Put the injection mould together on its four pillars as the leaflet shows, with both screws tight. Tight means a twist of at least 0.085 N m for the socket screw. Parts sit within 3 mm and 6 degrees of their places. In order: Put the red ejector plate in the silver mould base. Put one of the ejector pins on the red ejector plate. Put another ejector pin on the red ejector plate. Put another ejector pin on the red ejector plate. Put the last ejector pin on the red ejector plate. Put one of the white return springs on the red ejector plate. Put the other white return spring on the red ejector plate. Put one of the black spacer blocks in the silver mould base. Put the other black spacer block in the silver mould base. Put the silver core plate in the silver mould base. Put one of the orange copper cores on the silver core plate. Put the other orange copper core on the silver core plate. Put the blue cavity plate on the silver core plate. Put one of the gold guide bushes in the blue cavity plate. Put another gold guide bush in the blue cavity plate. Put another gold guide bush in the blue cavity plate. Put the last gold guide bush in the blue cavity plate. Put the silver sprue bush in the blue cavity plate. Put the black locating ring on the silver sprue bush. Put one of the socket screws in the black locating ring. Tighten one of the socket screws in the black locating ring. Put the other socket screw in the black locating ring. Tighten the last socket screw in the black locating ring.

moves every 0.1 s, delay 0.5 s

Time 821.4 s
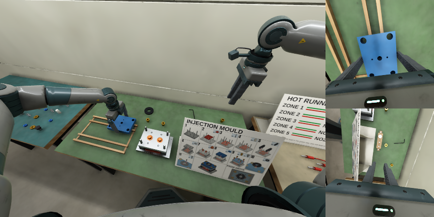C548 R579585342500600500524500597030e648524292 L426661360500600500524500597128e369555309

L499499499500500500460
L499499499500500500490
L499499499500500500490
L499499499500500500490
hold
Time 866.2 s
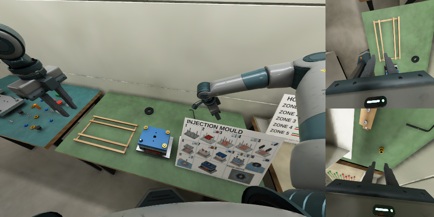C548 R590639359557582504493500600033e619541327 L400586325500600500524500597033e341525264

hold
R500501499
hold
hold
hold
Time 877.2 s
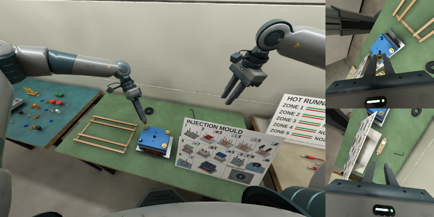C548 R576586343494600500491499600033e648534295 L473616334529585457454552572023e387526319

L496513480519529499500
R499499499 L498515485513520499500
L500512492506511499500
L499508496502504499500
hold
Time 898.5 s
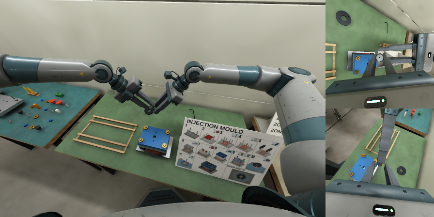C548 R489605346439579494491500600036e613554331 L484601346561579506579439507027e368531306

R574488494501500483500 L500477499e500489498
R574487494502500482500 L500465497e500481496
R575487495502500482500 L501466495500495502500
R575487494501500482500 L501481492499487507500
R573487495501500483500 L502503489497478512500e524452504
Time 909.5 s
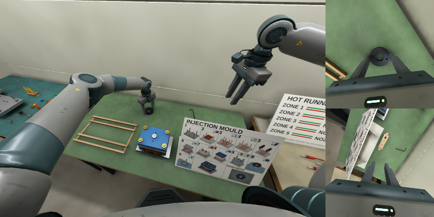C548 R578585342500600500491500600036e647533295 L470665395500600500574500567075e424560333

L512457442499478500500
L512459441499478499500e490455491
L513462439499477499500
L513468438499477499500
L513476438499477500500
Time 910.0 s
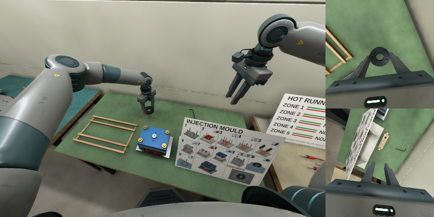C548 R578584341500600500491500600036e648533295 L474648380500600501558499581075e414538331

L513485438499476500500
L513492437499476500500e514479497
L514496436499476500500e518481498
L513498439499477500500e520484499
L510503454499483499500e516494501
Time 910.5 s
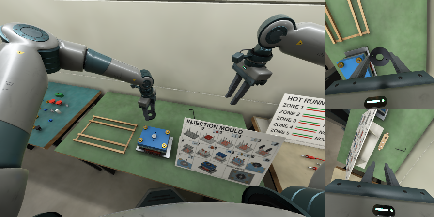C548 R578585342500600500491500600036e647533295 L479633357500600501531499595075e411523328

L505508472499490499500e511502503
L501508488
hold
hold
hold
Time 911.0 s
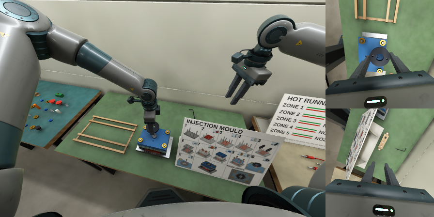C548 R578585342500600500491500600036e647533296 L485630331500600501496499600075e416512326

L500498498
hold
hold
hold
hold
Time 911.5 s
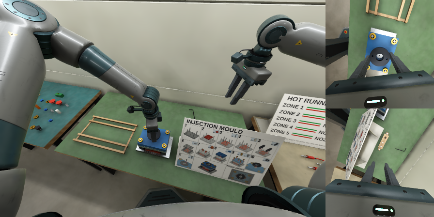C548 R578585342500600500491500600036e647533295 L486633324500600500487500599075e419513327

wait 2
L499502499
L500506499500499500500
L500510499
L500510499
L499507499
L499505498501500500500
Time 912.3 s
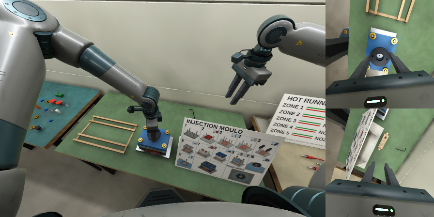C548 R578585342500600500491500600036e647533296 L486633324500600500488500599075e419513327

hold
hold
hold
hold
R499492499500500500485 L499502499
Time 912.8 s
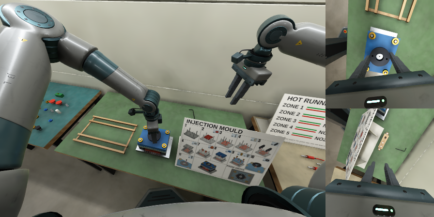C548 R578585342500600500491500600036e647533296 L487637324500600500487500599075e420516328

R498488499500502500500 L499505499
R494493499500512500500 L499505499
R489505499500524500500 L499503499500500500510
R485519499500533500500 L499500499500500500509
R484527500501538500500 L499499499
R483531500501540500500e493505511 L499492499
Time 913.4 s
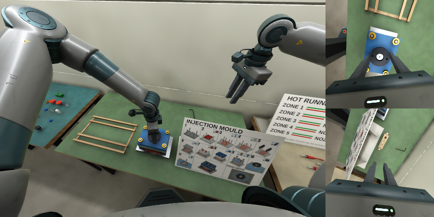C548 R578583342500600500491500600021e647533296 L487639324500600500487500599075e421517328

R482531500501541500500 L498483499
R482531499500541501500 L492468498
R482532499500541501500 L484457498e478469484
R482532500500541501500 L469455499e463467478
R482532500500541500500 L455460499
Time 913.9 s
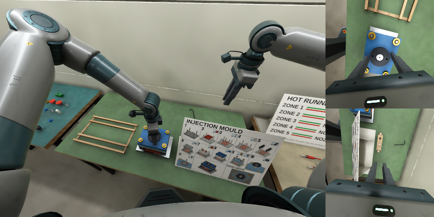C548 R573591342500600500537500593021e645534299 L487639324500600500487500599084e421517329

R482531500501542500500 L444466499
R481531500501541500500 L440469499
R482531500501541500500e489511514 L439470499e439486462
R484532499500541501500e488511514 L440470499e436494459
R486533499500539501500 L440469499e435505457
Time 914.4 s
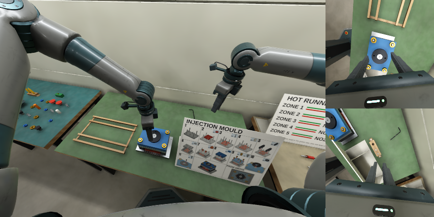C548 R566605343500600500584500554021e641538305 L478623325500600501487500599084e409505321

R488534499501534500500 L440469499
R490535500501522500500 L440470499
R493537500501511500500 L440470499e448511452
R497539499 L440470499e451517452
R499540499 L440469500
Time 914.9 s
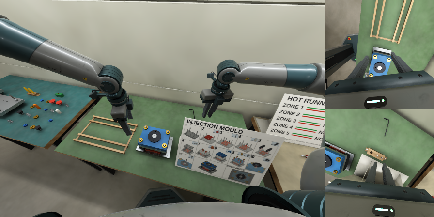C548 R559619343500600500600500496021e637543311 L452610325501600500487500599084e380501304

R500539499 L439470500
R500538499 L440469500
R501534499 L442470500
R501527499 L446472500e480509464
R500516499 L458482500e488506475
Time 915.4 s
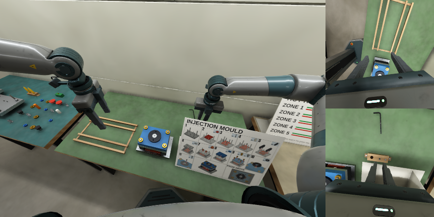C548 R556636343500600500597500476021e634551315 L427597325501600500487500599084e356506282

L473491499
L488498500
R501499500 L496499500
Re498497502
L500499499
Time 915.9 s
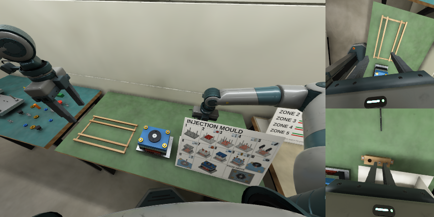C548 R557649343500600500597500476021e633558315 L405586325501600500487500599084e345512265

hold
hold
hold
hold
hold
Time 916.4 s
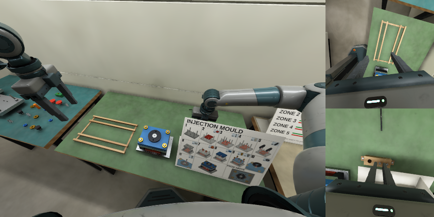C548 R556650343500600501597500476021e633558315 L400585325500600500487500599084e343513261

hold
hold
R501500499 L502499499
R502500500
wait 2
R500499499
hold
R500500499
R500505499
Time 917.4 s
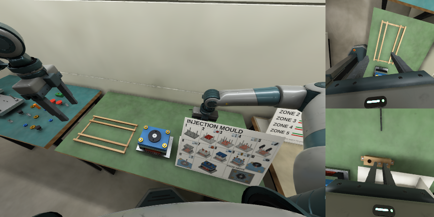C548 R557650344500600501597500476021e633558315 L400585326500600500487500599084e344512261

R500512498
R500516498
R500516498
R500511499
hold
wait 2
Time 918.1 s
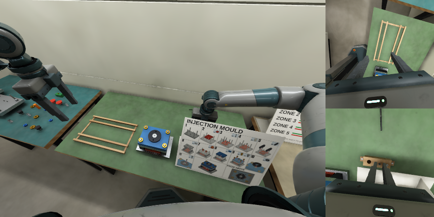C548 R557654343500600500597500476021e633560315 L400585326500600500487500599084e344512261

R500499499500500500479
hold
hold
hold
hold
hold
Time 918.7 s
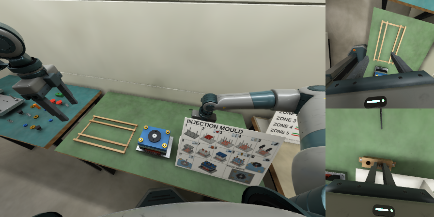C548 R557657343500600501597500476021e632562316 L400585325500600500487500599084e343512261

R501491499
R501481499
R501462499e504479499
R500447499e504473499
R500435499e505468498
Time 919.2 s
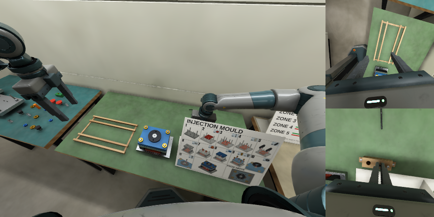C548 R557657344500600500597500476008e632562316 L400585326500600500487500599084e344512261

R499434498499500500500e504468499 L500499499
R497443500499497500500e501472500
R494456502499491500500e496478504
R490473504499479499500e490486510
R486485506499468499500e486492514
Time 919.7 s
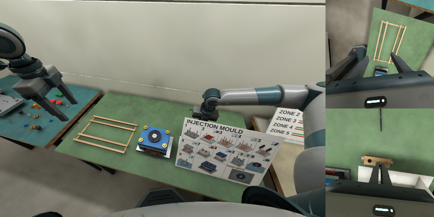C548 R557644344500600501597500476008e634554314 L400585325500600500487500599084e343513261

R483493507500461500500e484496515
R481497508500459500500e482498516
R481500508501458501500e484500514
R481499508500458500500
R481499508500458500500
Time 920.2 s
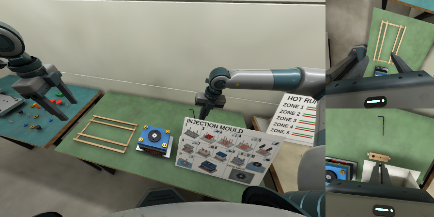C548 R555623344500600500599500486008e634544315 L400584326500600500487500599084e344512262

R480500508500458500500
R480500506501458501500
R480500504501458501500e481498513
R481500501501458500500e483498512
R481499499500457500500e480499513
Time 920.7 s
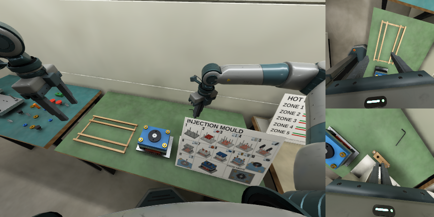C548 R546622348500600500586500551008e625543323 L400584326500600500487500599084e344512261

R481499497500457500500e481502512
R480499495500458500500e483500511
R481501493500458500500
R481500491500458500500
R481500490500458500500
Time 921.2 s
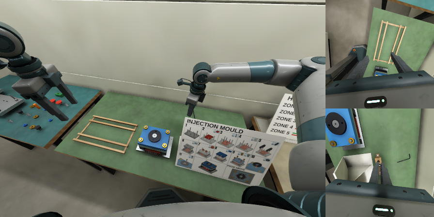C548 R538622351500600500545500589008e619543327 L400584326500600500487500599084e344512261

R480499490500458500500
R480499490500458500500
R480499490500458500500e480498510
R481500490500458500500e481498509
R482500490500460500500e483497508
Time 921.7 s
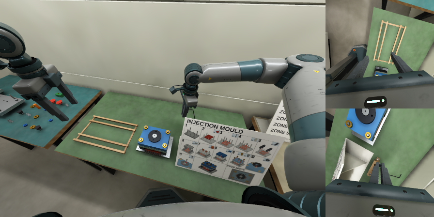C548 R529623349500600500476500597008e610543333 L400585326500600500487500599084e344512261

R488500493500472500500
R494499496
hold
R501499499500499501500
hold
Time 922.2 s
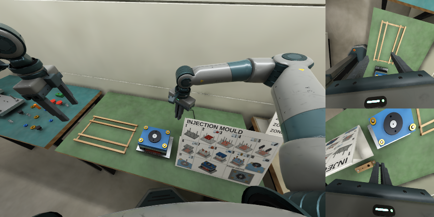C548 R520623345500600500423500563008e603544337 L400585326500600500487500599084e344513261

R501499499
R500500498500498500500
R494500496500486500500
R488500493500472499500
R483499491500462500500
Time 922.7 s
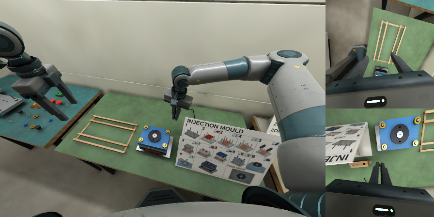C548 R517622344500600500412500548008e601542337 L400584326500600500487500599084e344512261

R481500490500459500500
R480500490500458500500
R480500490500458500500e477499508
R481500490500458500500 Le501499503
R481501490500458500500
